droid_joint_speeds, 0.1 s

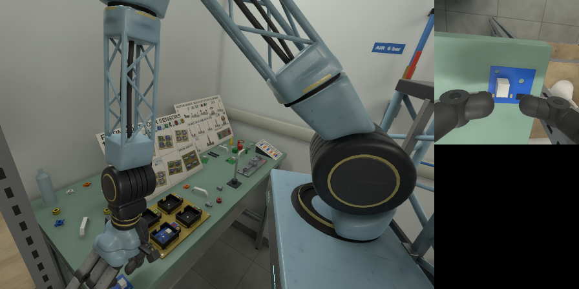R joints 10 41 15 138 32 -6 -98, 503 66 37, 11 12 -99, 38 91 16, 24, tips 0 -25 158, 30 122 159, 0 23 160, -30 121 160. Torso joints 634. Base. Camera 250 362 584, 12 -89 -43, -98 -17 8

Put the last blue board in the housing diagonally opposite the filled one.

[0.04, 0.17, 0.04, -0.04, -0.07, -0.12, 0.02, 0.84, 0.000, 0.000, 0.000, 0.000, 0.000, 0.000, 0.000, 0.000, 0.000, 0.000, 0.000, 0.000, 0.001, 0.000, 0.000, 0.00]
